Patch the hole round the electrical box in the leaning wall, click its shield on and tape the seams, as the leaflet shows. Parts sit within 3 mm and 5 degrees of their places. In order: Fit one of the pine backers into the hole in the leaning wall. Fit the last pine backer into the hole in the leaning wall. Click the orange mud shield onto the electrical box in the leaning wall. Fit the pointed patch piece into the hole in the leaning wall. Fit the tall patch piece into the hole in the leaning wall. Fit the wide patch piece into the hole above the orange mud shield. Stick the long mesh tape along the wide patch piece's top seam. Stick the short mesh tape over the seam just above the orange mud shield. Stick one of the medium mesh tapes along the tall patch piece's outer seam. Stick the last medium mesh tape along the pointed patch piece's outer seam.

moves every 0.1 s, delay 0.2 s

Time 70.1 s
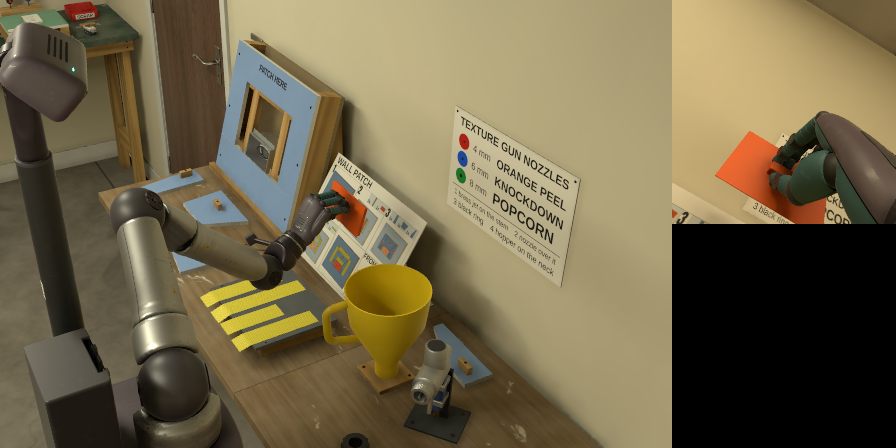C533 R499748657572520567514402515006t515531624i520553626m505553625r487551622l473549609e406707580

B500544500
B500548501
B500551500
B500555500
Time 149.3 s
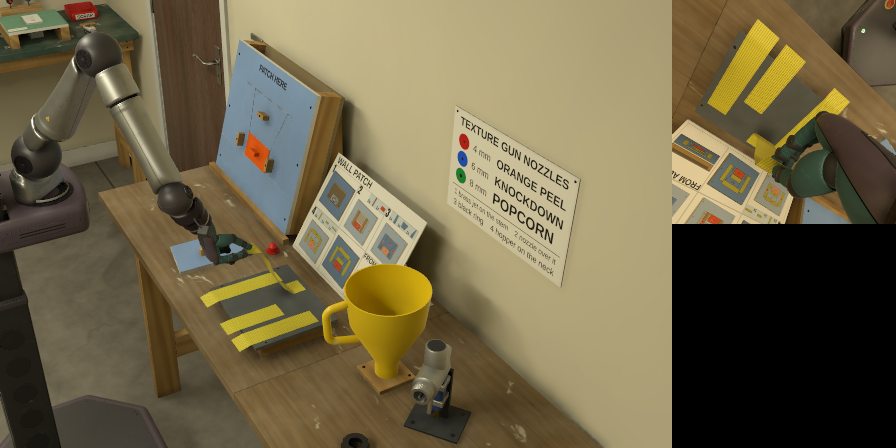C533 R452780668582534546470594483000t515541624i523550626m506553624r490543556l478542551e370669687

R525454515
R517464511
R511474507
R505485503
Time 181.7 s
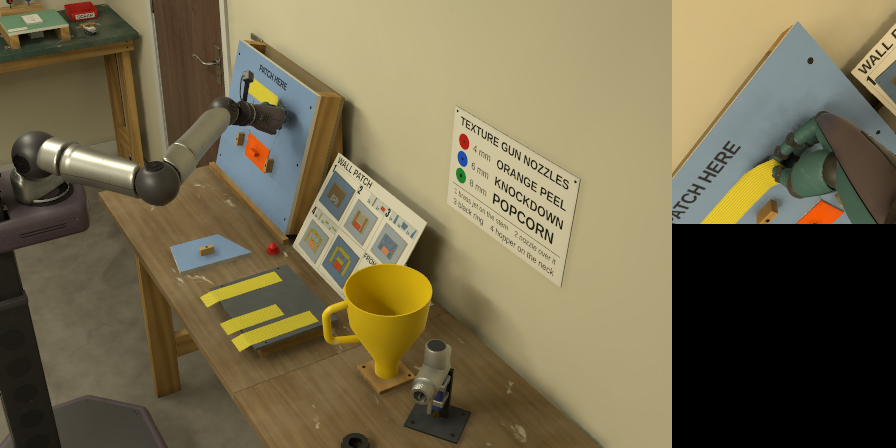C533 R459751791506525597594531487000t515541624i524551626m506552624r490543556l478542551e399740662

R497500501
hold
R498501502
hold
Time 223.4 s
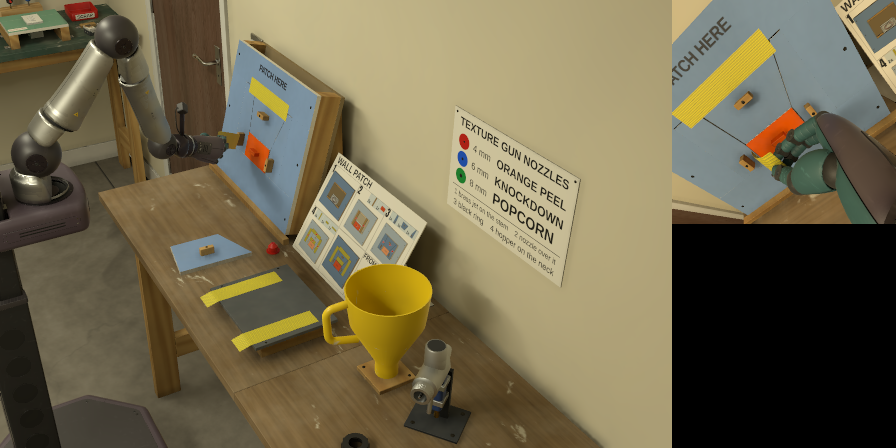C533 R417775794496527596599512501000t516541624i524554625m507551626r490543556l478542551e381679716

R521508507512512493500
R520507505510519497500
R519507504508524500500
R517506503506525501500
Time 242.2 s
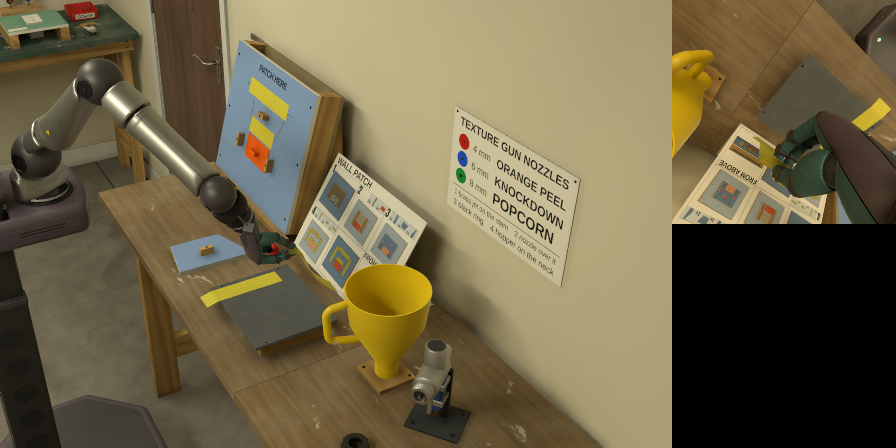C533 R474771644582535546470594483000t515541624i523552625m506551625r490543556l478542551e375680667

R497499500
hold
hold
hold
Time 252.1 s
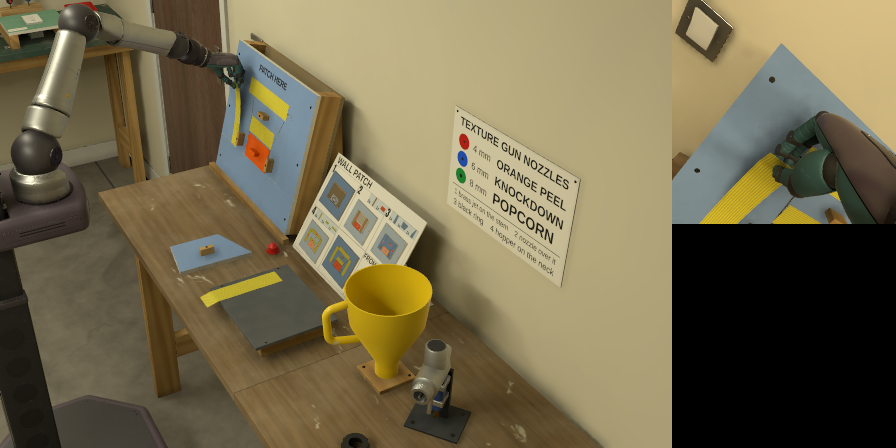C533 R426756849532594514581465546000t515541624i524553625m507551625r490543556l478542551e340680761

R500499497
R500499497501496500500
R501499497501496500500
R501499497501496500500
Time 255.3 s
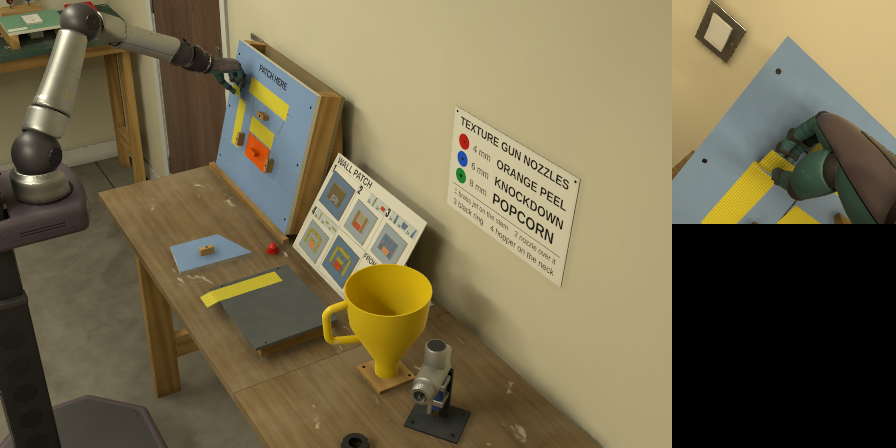C533 R425759848529594519577466554010t514534624i524560625m506558625r490542558l478541552e341679759

R499497499r500500504l501499503
R501492499m500501500r500499503
R502486500m500497500r500500502l500500502
R504481500m500496501r500500502
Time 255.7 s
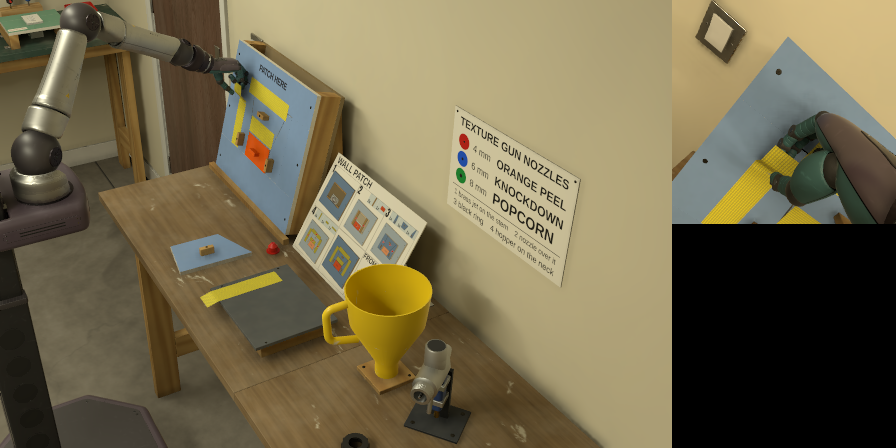C533 R425759848529594519577466554016t515532624i523561625m506566625r490541562l479540556e341679759

R504477501r500500502
R504475501r500500502l500500502
R503473500
Rr500499501
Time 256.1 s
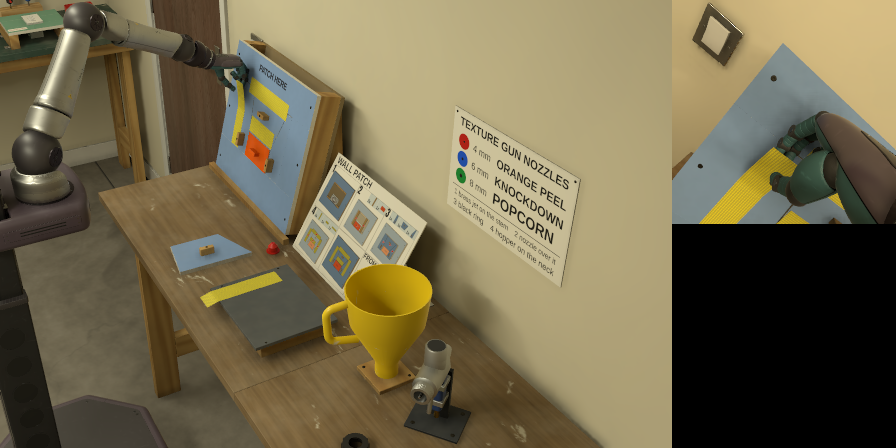C533 R427756849528594517577467554015t515532624i524562626m506561625r490541565l478540558e344678757

Rr500499501l501499501
R499482498i500500499m500501500
R499485498
hold
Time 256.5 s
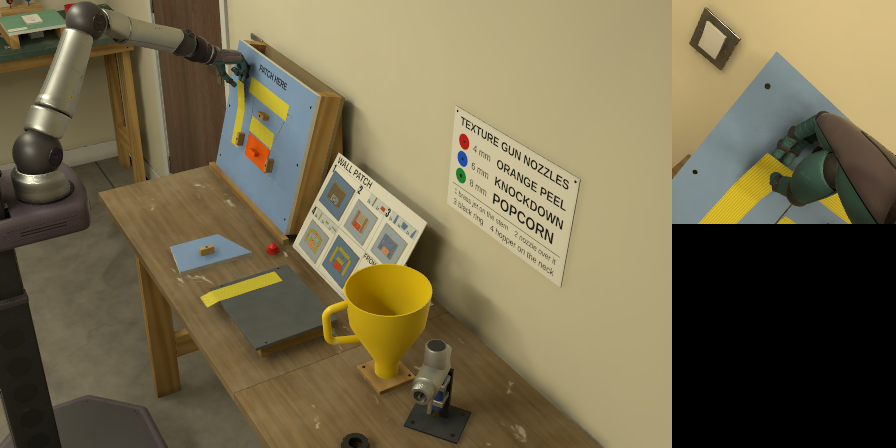C533 R428749849530594519576465554014t515532624i524561625m506561625r490540566l479539560e345676755

hold
hold
hold
R499502497
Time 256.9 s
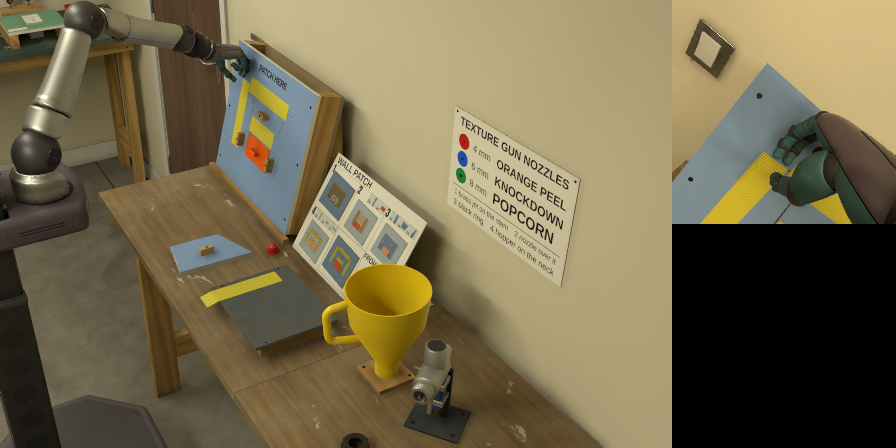C533 R428750849529594519577465554015t515532624i524561625m506561625r490540566l479539560e345676755

R499503498
hold
hold
hold
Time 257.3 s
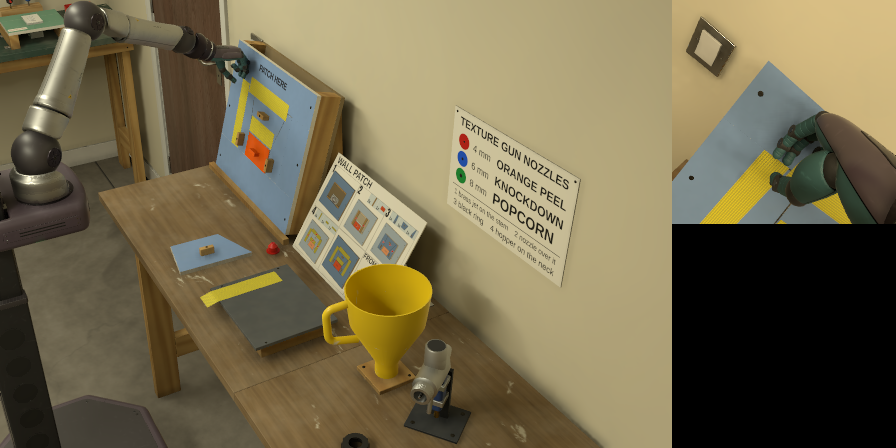C533 R427751849529594519577465554015t515532624i524561625m506561625r490540566l479539560e345677755

hold
R494511497501504500500
R490522496501508500500
R489531496501509501500
R493530498
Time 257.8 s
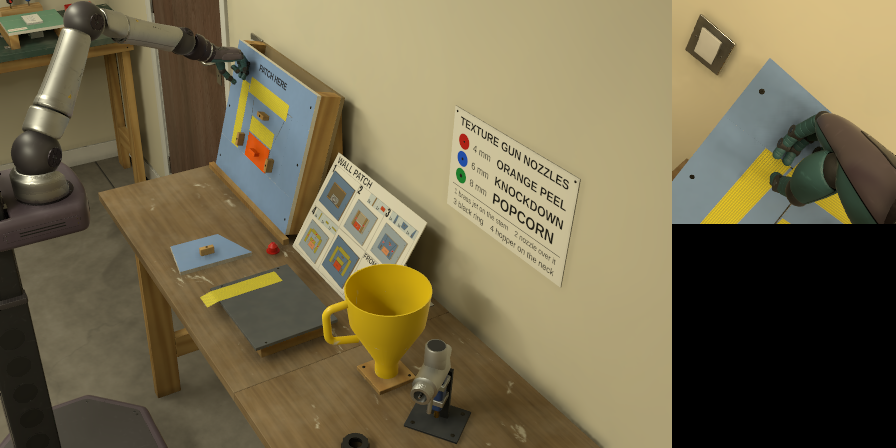C533 R426754848529594519579465551015t515532624i524561625m506561625r490540566l479539560e343678758

R499528498500504500500
R501527498
R497532497
R493539495
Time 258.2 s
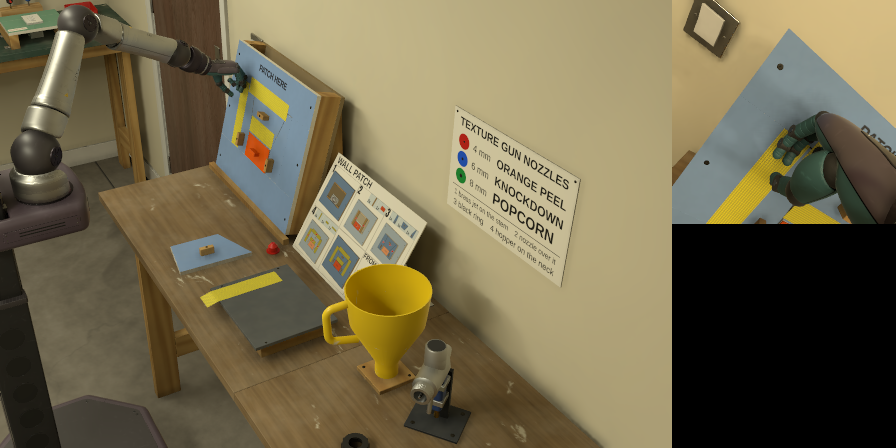C533 R425763848530594517582466546014t515532624i524561625m506560625r490540566l479539560e338683764

R490546493
R490550492m500504501
R489550492m500505502
R489550492m501506502
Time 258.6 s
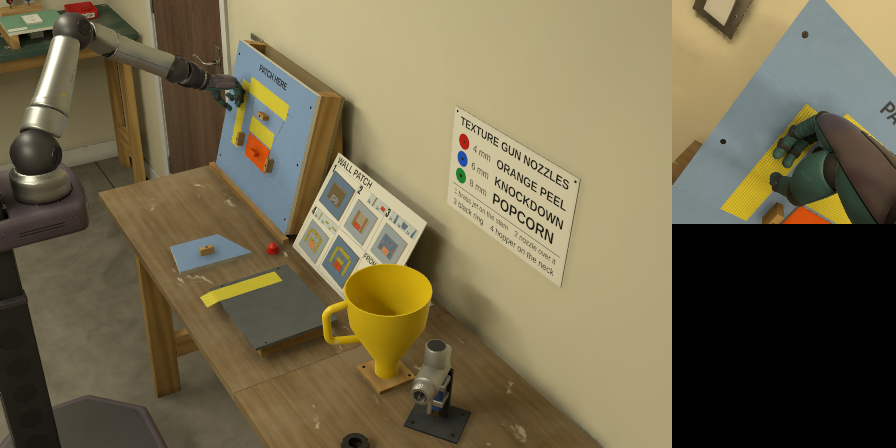C533 R422777847530594517582465546013t515532624i524561625m506558624r490540566l479539560e330691772

R489549492m501507503
R489550491
R489548492m500508502
R489544491m500508502
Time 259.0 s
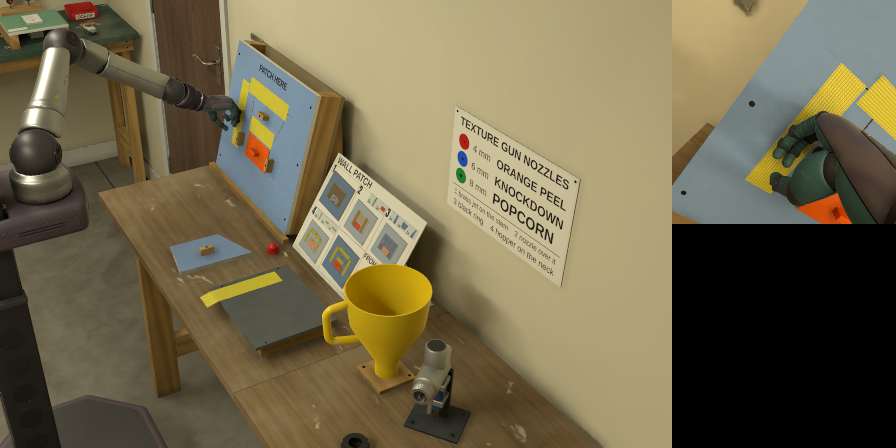C533 R418794845530594517582465546013t515532624i524561625m506559625r490540566l479539560e319706780

R488533491
R489521491
R492510494m500505502
R495504495
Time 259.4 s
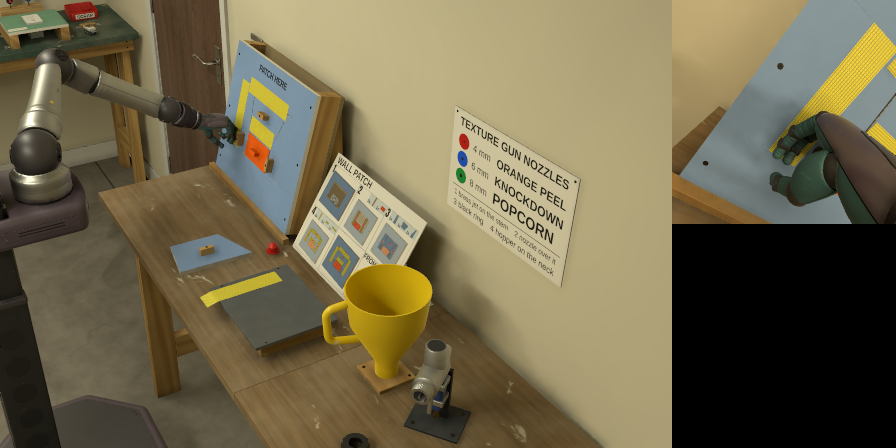C533 R414804843530594517582465546016t515532624i524561625m506565626r490540566l479539560e310720784

Rm500497499
Rm500495498
hold
hold
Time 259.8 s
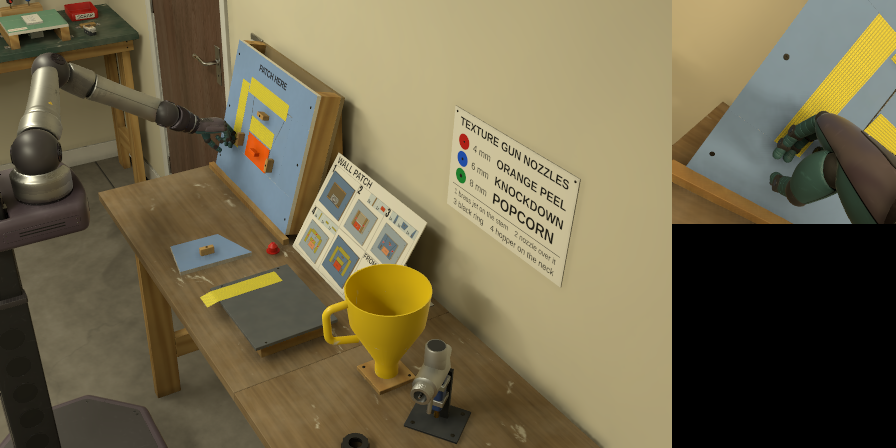C533 R413806842530594517582465546015t515532624i524561625m506563626r490540566l479539560e309721784

Rm500499500
R500498499
R500497499
R500495499
hold
R499497498
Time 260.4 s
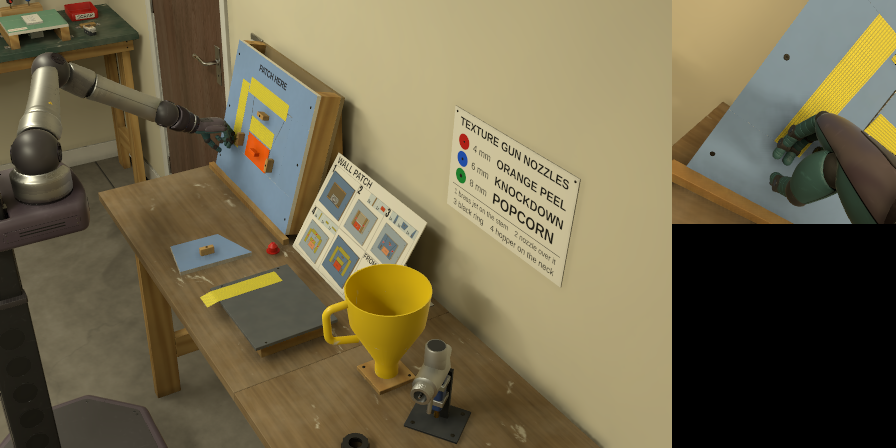C533 R413805842530594517582465546015t515532624i524561625m506562625r490540566l479539560e309720784

hold
hold
hold
R490493493
R480486487t500497500i500504500m500504500e476492494
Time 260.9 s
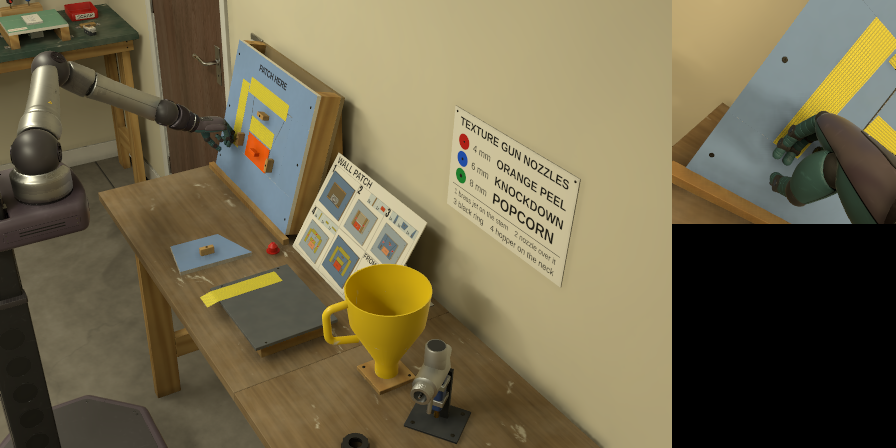C533 R413805842530594517582465546015t515532624i524561625m506562625r490540566l479539560e309720784

R469474481
R464463479
R465449479
R469438481
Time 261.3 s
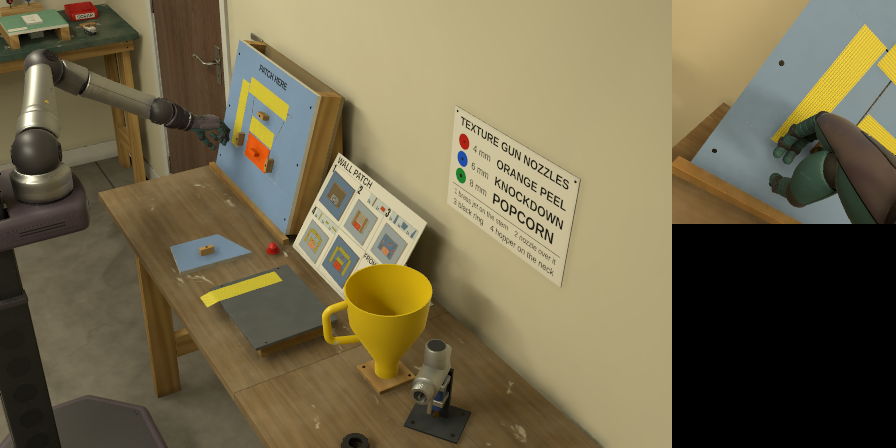C533 R407800838530594517582465546020t514529624i524565625m506565625r490540566l479539560e299715781

R475430484
R479428487
R485431490e526420445
R489438492
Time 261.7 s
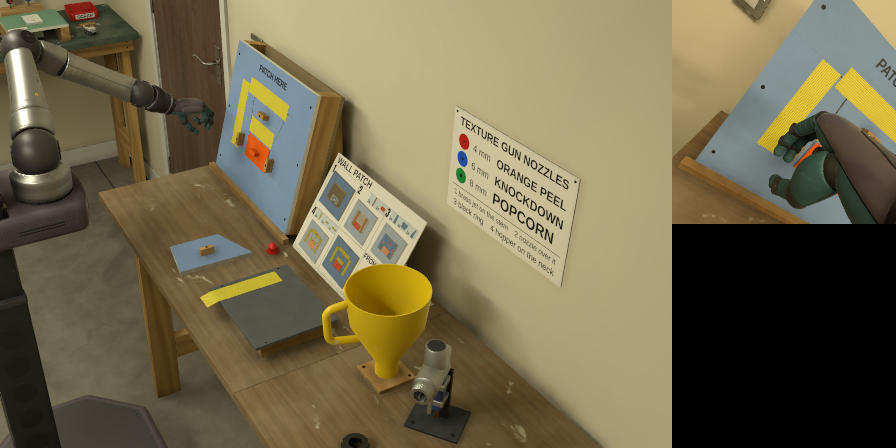C533 R397780833530594517582465546021t514529624i524565625m506566625r490540566l479539560e297691768

R493452494
R496466496
R497481498
hold
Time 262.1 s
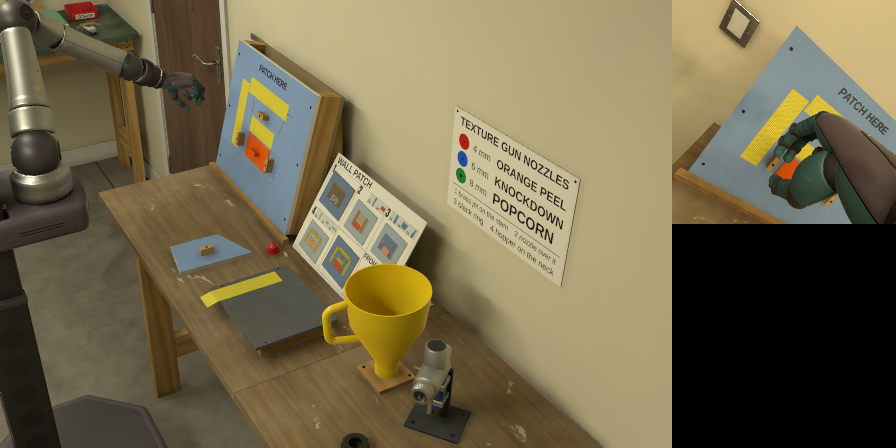C533 R394760831530594517582465546021t514529624i524565625m506566625r490540566l479539560e305673754

hold
hold
hold
R500500498
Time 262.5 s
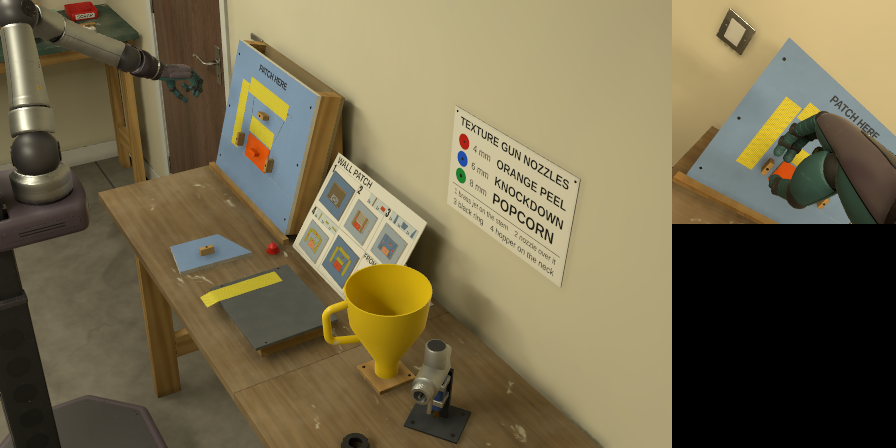C533 R393758831530594517582465546021t514529624i524565625m506566625r490540566l479539560e306671752

R500504498e501504500
R500509498e501510500
R500516498e501517500
R500521498e500523500
R500527499e499528502
R499532499e497532505
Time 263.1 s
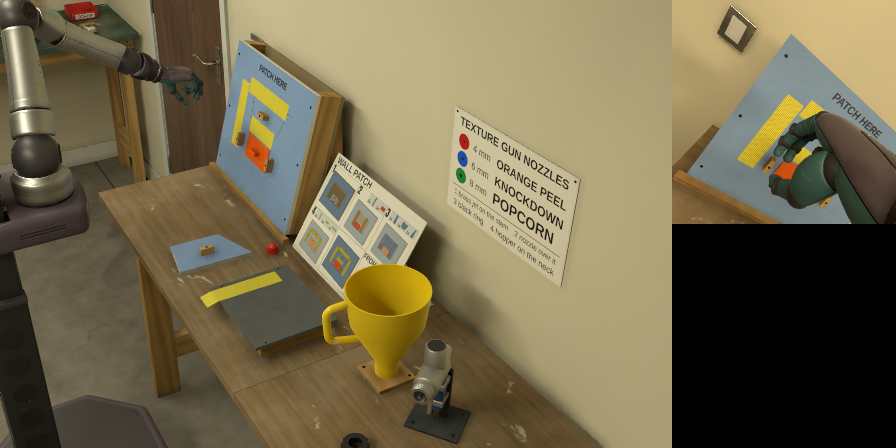C533 R393762831530594517582466546021t514529624i524565625m506566625r490540566l479539560e306675752

R499533499e497532505
R499530498e497530503
R500528498e499529501
R500527498e500528500
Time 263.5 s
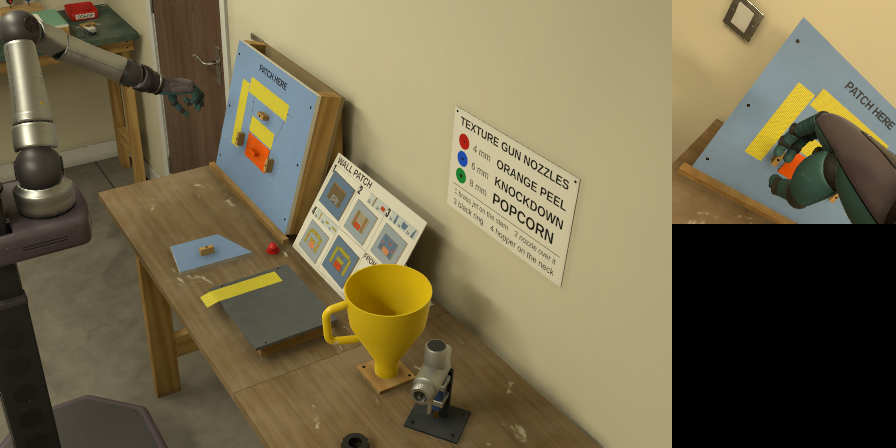C533 R393772831530594517582466546021t514529624i524565625m506566625r490540566l479539560e305686753

R499528499e500529501
R499526499e500527500
R499525499e500527500
R500525498e500527500
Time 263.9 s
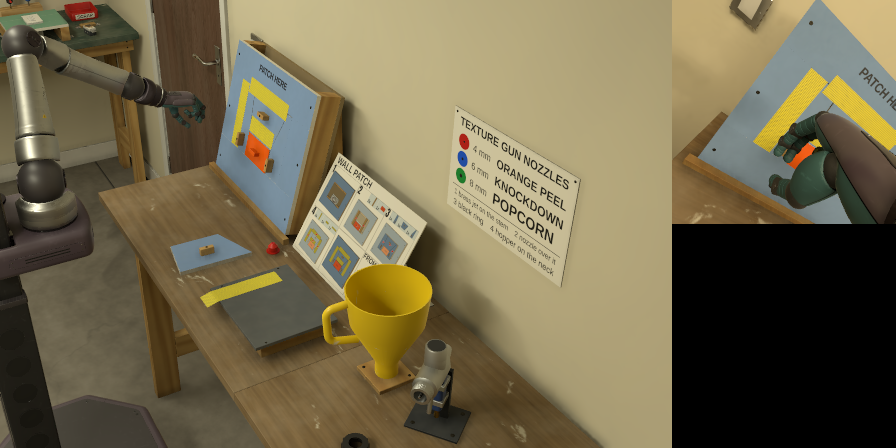C533 R393782831530594517582466546021t514529624i524565625m506566625r490540566l479539560e305695754

R500525498e500527499
R500527498e500528500
R499527499e500528500
R499526499e501527500
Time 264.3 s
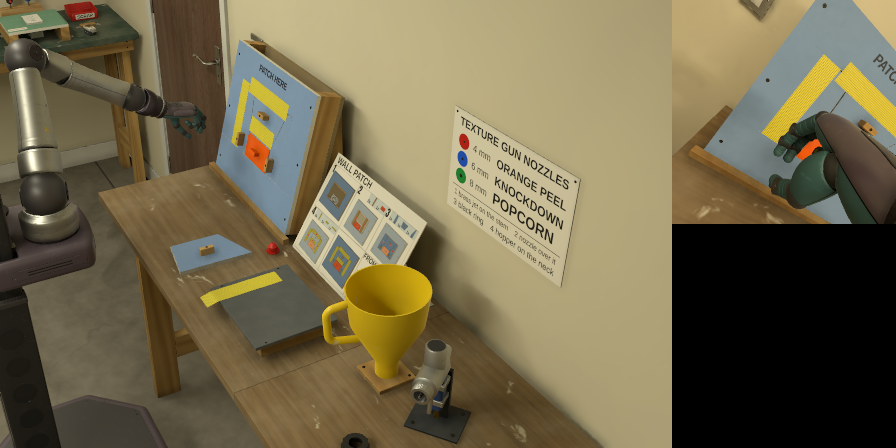C533 R393790831530594517582466546021t514529624i524565625m506566625r490540566l479539560e305704753

R499526499e500527500
R500525499e500527500
R500526498e500527500
R500526498e500527500
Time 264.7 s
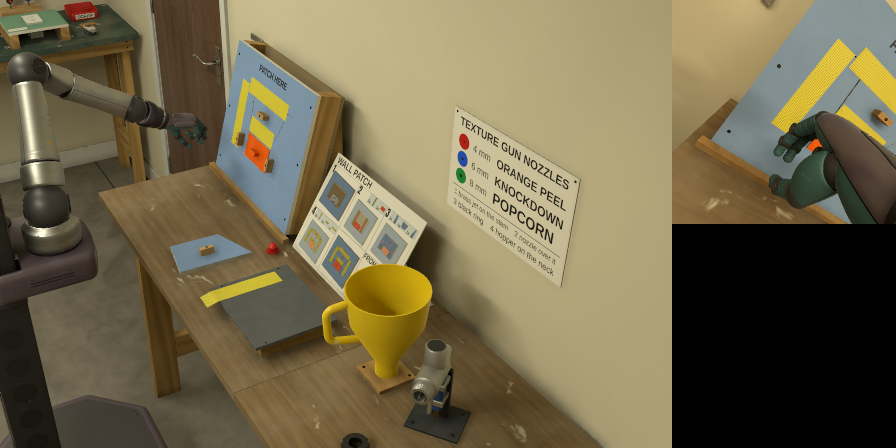C533 R393799831530594517582465546021t514529624i524565625m506566625r490540566l479539560e305712753

R500526498e501527500
R500526499e500528500
R500526499e500528500
R499525499e501526498
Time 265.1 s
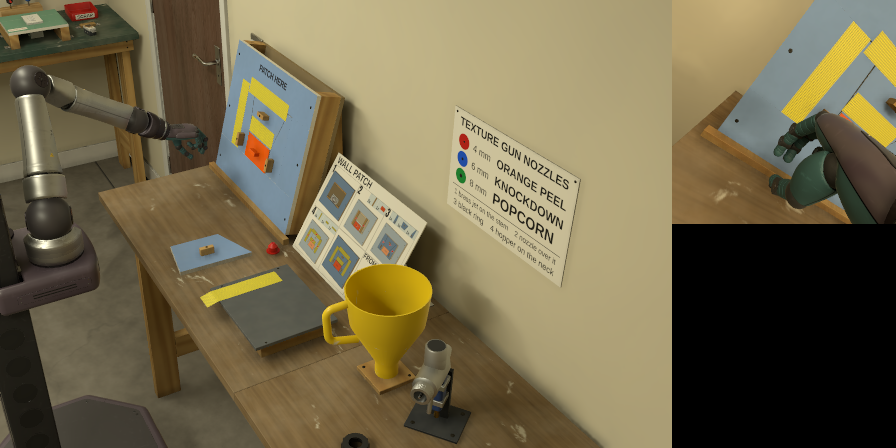C533 R393808830530594517582465546021t514529624i524565625m506566625r490540566l479539560e305721753

R499521498e504523495
R499515498e504517495
R500508498e502510497
hold
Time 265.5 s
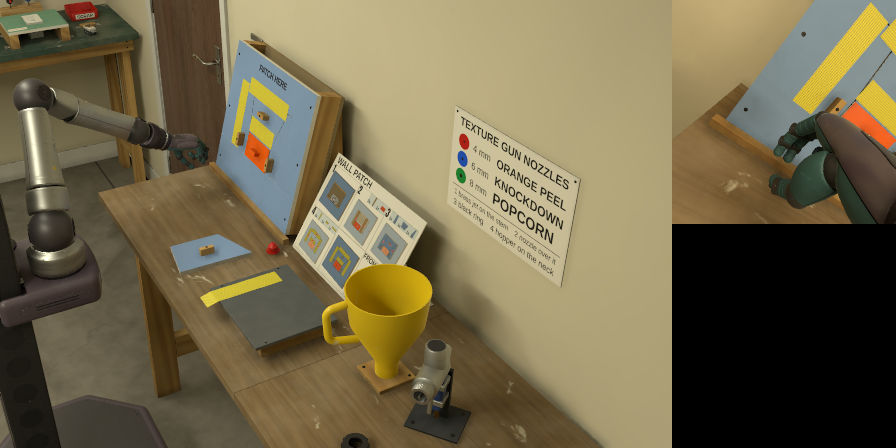C533 R393816831530594517582465546021t514529624i524565625m506566625r490540566l479539560e306729752

hold
hold
R509497483500500501500
R519494467
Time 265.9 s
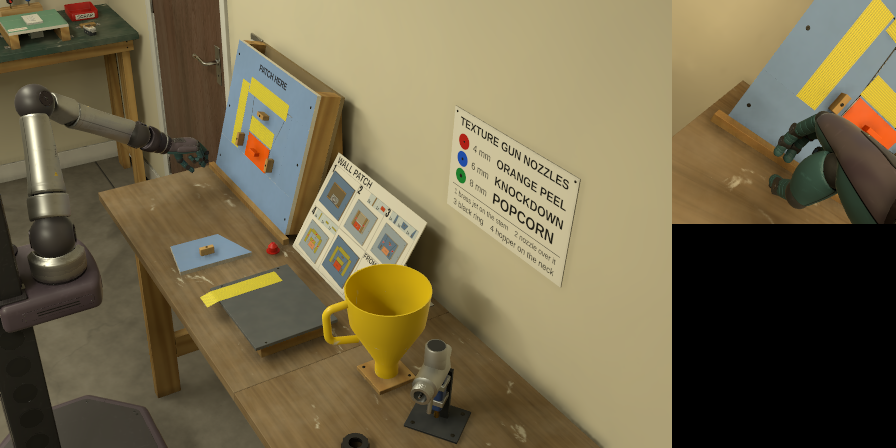C533 R393817831530594517582465546021t514529624i524565625m506566625r490540566l479539560e306730752

R533490448501501503500
R542487440501502504500
R551484436503506505500
R556482437505511505500
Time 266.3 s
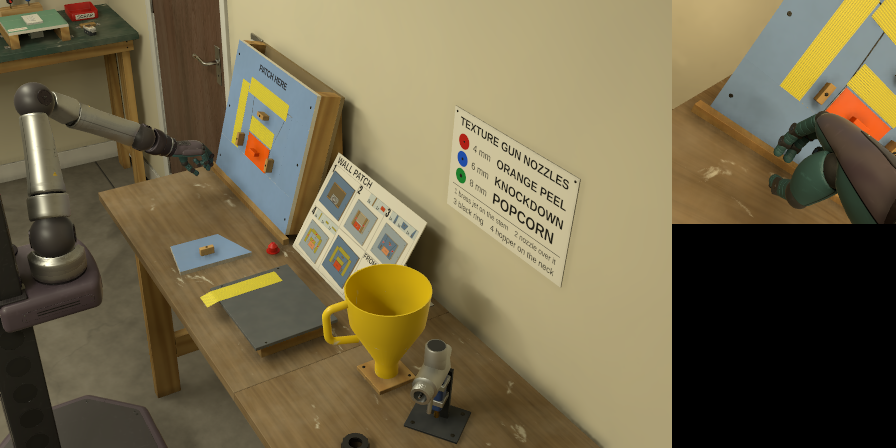C533 R401815818528594517583467545021t514529624i524565625m506566625r490540566l479539560e309726747

R559481438508518505500
R560481439511525505500
R560481440512530505500e530492481
R559480439513532506500e529494483
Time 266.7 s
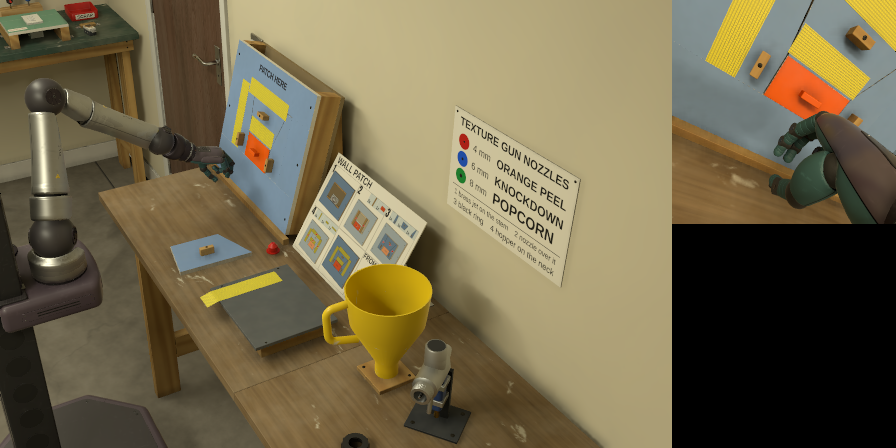C533 R420809798525595520591470528021t514529624i524565625m506566625r490540566l479539560e320720738

R557480438514533506500e529495483
R555481436515534506500e526496486
R550483435515534506500
R545484433515534506500
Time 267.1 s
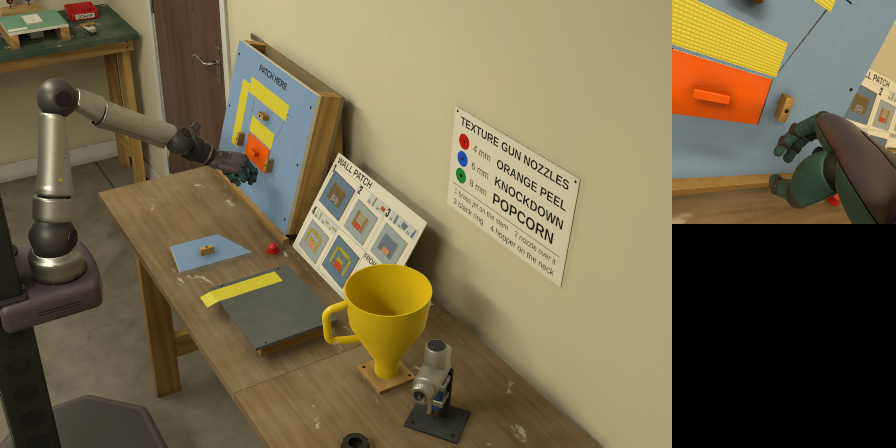C533 R439803779527593525596475489021t514529624i524565625m506566625r490540566l479539560e329718733

R538486431516534506500
R531488430516534505500
R523491429517534505500
R516494428517534504500
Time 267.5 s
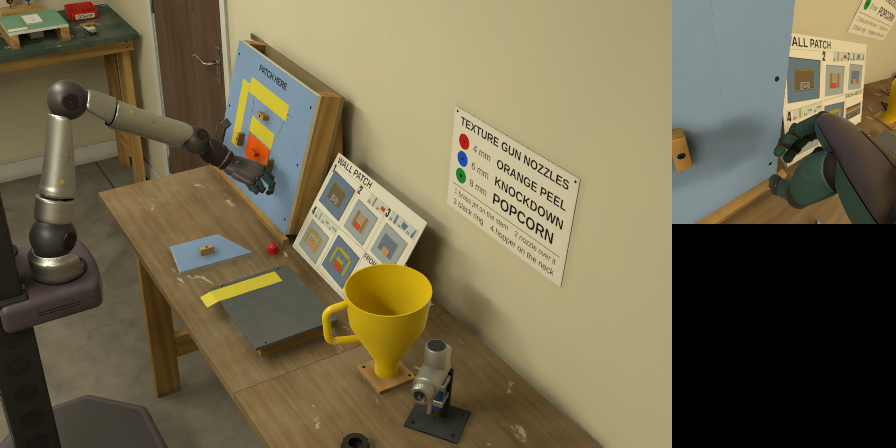C533 R453798757531590530586487450021t514529624i524565625m506566625r490540566l479539560e336718729

R507497426518533504500
R499500425519533503500
R489503424520532503500
R482505425521532502500
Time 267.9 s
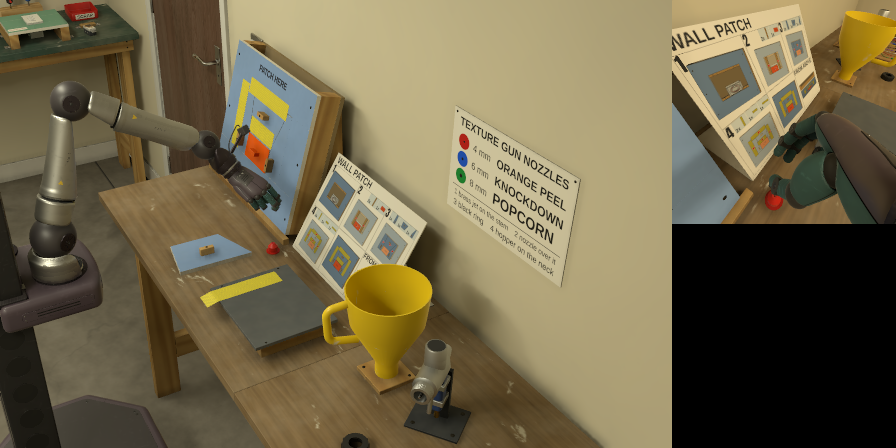C533 R457797731541584535558506418021t514529624i524565625m506566625r490540566l479539560e338717725

R473509425522531502500
R466512426523530501500
R459515428524529501500
R454517430525528501500
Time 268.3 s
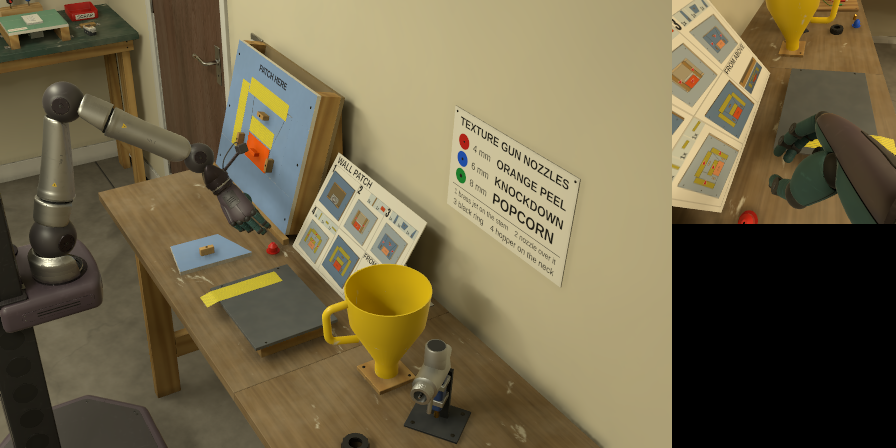C533 R450799710551577539530526408021t514529624i524565625m506566625r490540566l479539560e334714717

R451520433527527500500
R448522436527526500500
R448523442528524500500
R449523448527521501500
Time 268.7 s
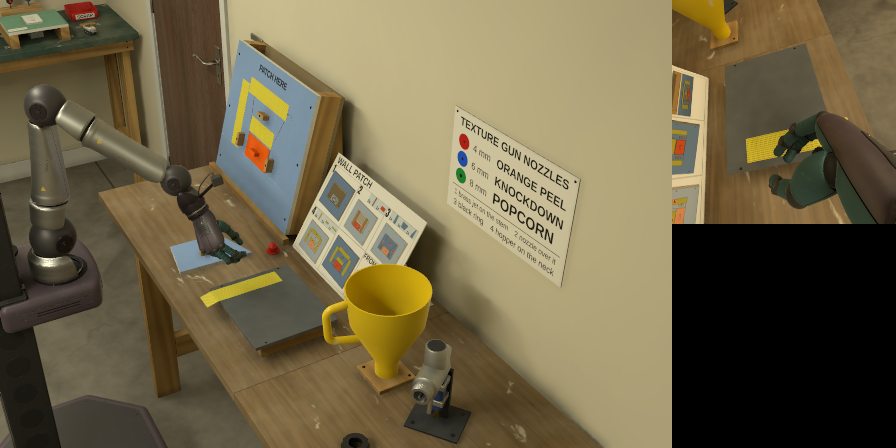C533 R434805685565563542500556417021t514529624i524565625m506566625r490540566l479539560e326712705

R453523455527519501500
R458523461527518501500
R464523468529517502500
R469523473530516502500
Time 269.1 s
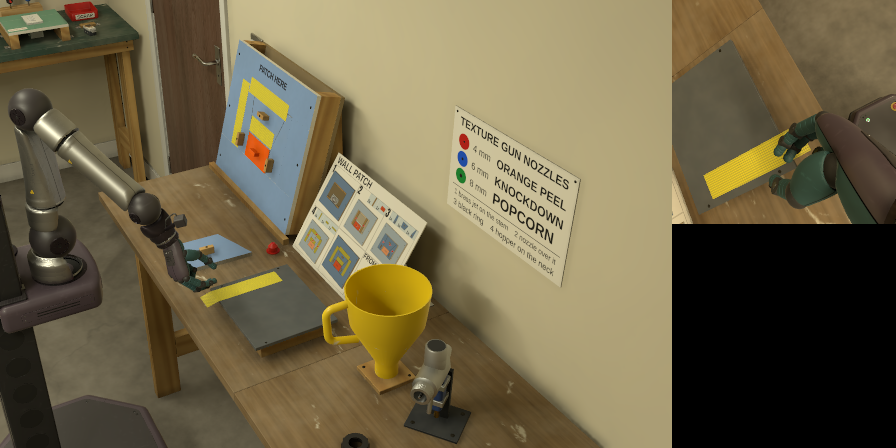C533 R418813671574551544483578440021t514529624i524565625m506566625r490540566l479539560e322711701

R477520480529514503500
R484518485527513502500
R491513491522510502500
R495510495517507502500
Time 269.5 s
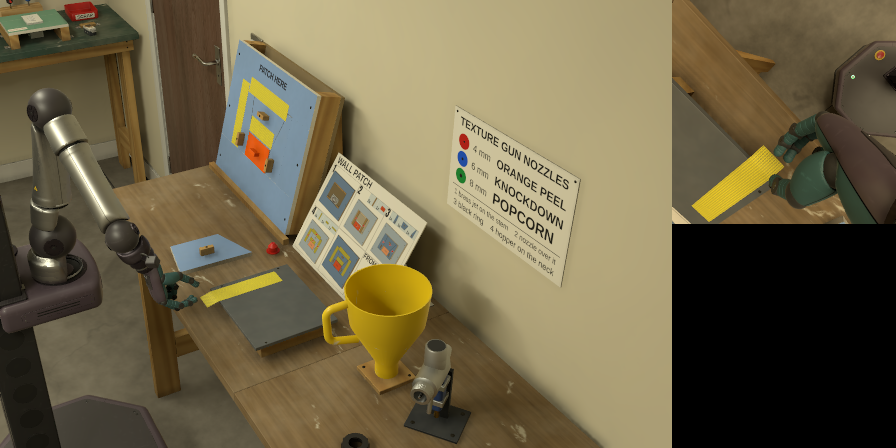C533 R411818665579540546473591468021t514529624i524565625m506566625r490540566l479539560e337713704

hold
hold
hold
hold
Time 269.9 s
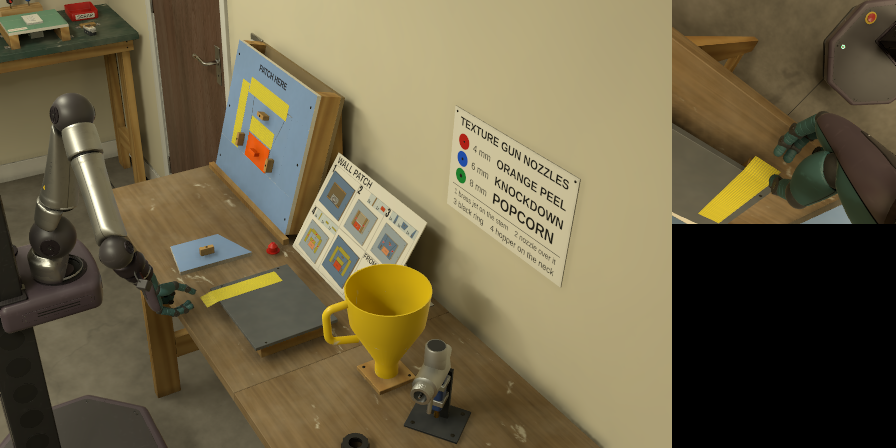C533 R410821663582534547470594483021t514529624i524565625m506566625r490540566l479539560e346715703

hold
hold
R499501500
R499501501
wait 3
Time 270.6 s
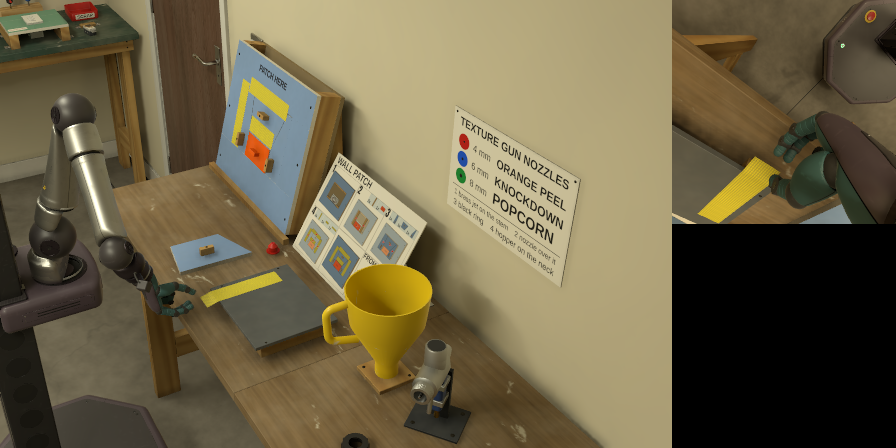C533 R410821664582534547470594483021t514529624i524565625m506566625r490540566l479539560e346715703

R508504504
R515509508
R522513511
R524513512500501500500
R519510510
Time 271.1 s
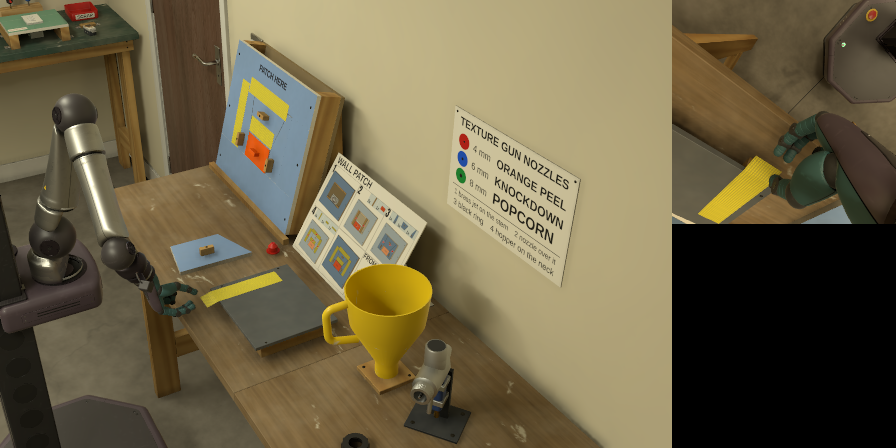C533 R413823665582534547470594483021t514529624i524565625m506566625r490540566l479539560e349716704

R513506508
R507503504
hold
hold
